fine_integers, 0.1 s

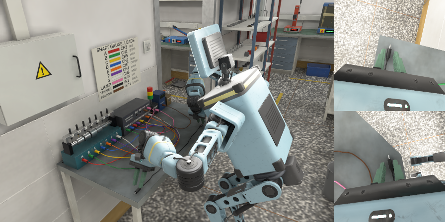R 322 -120 43, -1 -50 -87, -100 1 1, 22. L 320 553 42, -1 50 -87, 100 1 -1, 22. Base. Camera -272 1227 829, 48 -76 -44, -85 -52 -3
32211,-12006,4285,19183,-19308,5077,2218,31993,55274,4177,-19122,-19312,-5041,2222,0,0,0

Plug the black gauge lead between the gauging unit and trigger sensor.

32312,-12007,2585,19162,-19339,5072,2218,31991,55275,2478,-19137,-19312,-5055,2222,9,-4,0
